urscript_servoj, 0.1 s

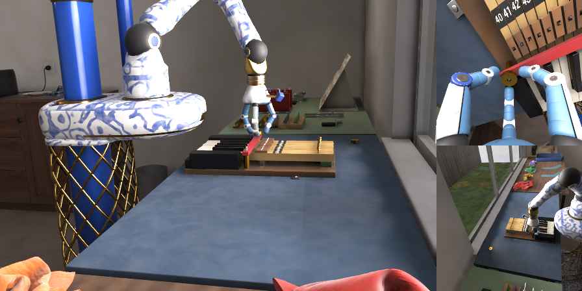R joints -63 49 -50 130 72 38 106, 384 115 848, 0 1 -100, -86 -51 0, 38, tips 0 -27 147, 24 13 146, -23 13 146. Torso joints 585. Base. Camera 603 -1296 1137, -24 94 -23, 97 23 -5
servoj([-1.0921, 0.8578, -0.8747, 2.2634, 1.2541, 0.6679, 1.8559])
rq_move(187)
set_thumb([0.000, -0.027, 0.147])
set_index([0.024, 0.013, 0.146])
set_middle([-0.023, 0.013, 0.146])
set_torso([0.585])
set_base([0.000, 0.000, 0.0000])

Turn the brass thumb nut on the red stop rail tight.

servoj([-1.0279, 0.8107, -0.7994, 2.2639, 1.2098, 0.6038, 1.3716])
rq_move(184)
set_thumb([0.000, -0.028, 0.147])
set_middle([-0.024, 0.013, 0.146])
set_torso([0.587])
set_base([0.000, 0.000, -0.0001])
